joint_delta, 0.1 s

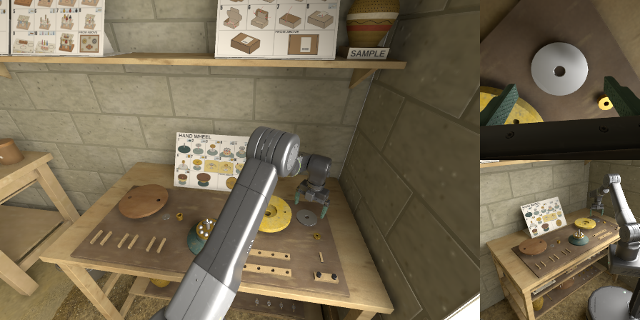R joints 65 61 53 0 66 9, 279 -629 82, 0 0 -100, -96 -28 0, 110. Torso joints 468. Base. Camera -93 -50 730, 72 -44 -54, -52 -85 0

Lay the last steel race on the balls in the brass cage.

R502502499501493507500 B500500500
